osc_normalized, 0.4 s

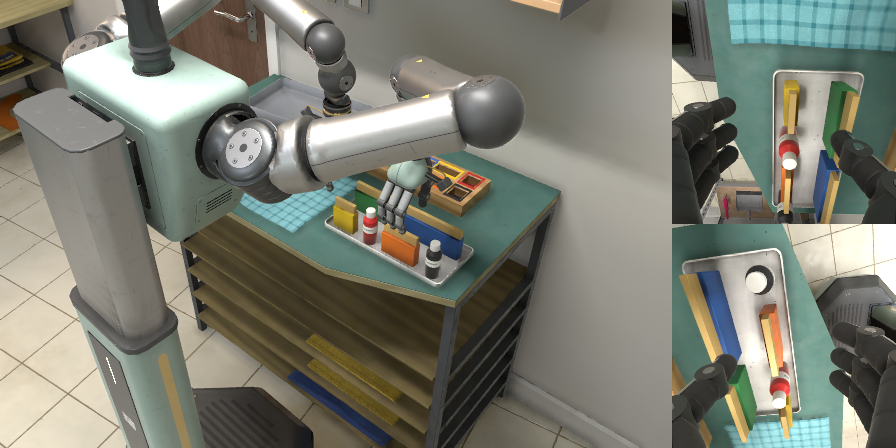R 406 -287 164, 1 0 -100, -100 1 -1, 78, tips 0 -49 145, 23 47 146, 0 47 146, -23 47 146. L 408 -84 168, 0 0 -100, 100 0 0, 78, tips 0 49 145, 23 -47 147, 0 -47 147, -23 -47 147. Base. Camera -464 -901 1016, 56 53 -64, 68 -73 -1

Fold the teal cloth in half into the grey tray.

[0.001, 0.003, 0.000, 0.000, 0.000, 0.000, -0.25, 0.000, 0.000, 0.000, 0.000, 0.000, 0.000, 0.000, 0.000, 0.000, 0.000, 0.000, 0.000, 0.001, 0.003, 0.000, 0.000, 0.000, 0.000, -0.25, 0.000, 0.000, 0.000, 0.000, 0.000, 0.000, 0.000, 0.000, 0.000, 0.000, 0.000, 0.000, 0.099, 0.751, 0.019]
